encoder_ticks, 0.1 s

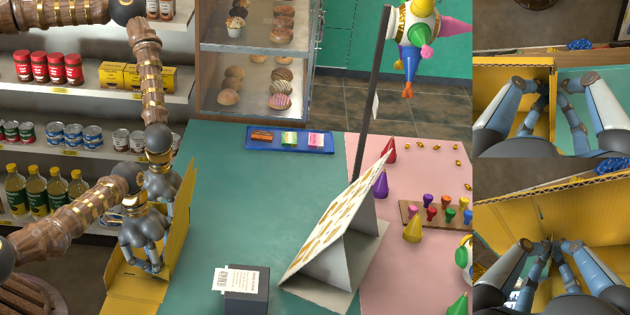R joints 46 71 -104 110 55 -83 41, 653 -178 40, 20 -7 -98, 88 46 14, 1, tips 0 -10 177, 10 3 178, 0 11 177, -10 -1 177. L joints 17 97 -127 96 94 -53 23, 644 35 32, 0 1 -100, -60 80 1, 19, tips 0 23 171, 15 -2 169, 1 -16 169, -18 5 171. Torso joints 338. Base. Camera 868 -1265 1140, -1 83 -56, 100 3 3
2577,2855,862,3297,2670,1100,2519,1,0,-10,177,10,3,178,0,11,177,-10,-1,177,2244,3151,603,3143,3112,1444,2307,19,0,23,171,15,-2,169,1,-16,169,-18,5,171,338,0,0,2048

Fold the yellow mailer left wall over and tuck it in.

2571,2850,860,3281,2682,1103,2509,0,1,13,161,-25,1,151,0,-22,152,23,0,152,2242,3150,605,3141,3114,1442,2306,21,0,23,170,16,-2,169,1,-17,169,-20,4,170,337,0,0,2048
